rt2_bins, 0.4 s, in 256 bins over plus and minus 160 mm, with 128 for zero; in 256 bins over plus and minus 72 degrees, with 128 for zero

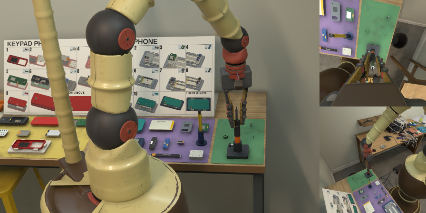R 512 149 131, 0 1 -100, 89 -46 0, 20. Camera -351 -1052 1021, 39 78 -49, 87 -49 -10

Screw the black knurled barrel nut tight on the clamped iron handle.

0 128 128 127 128 128 45 255
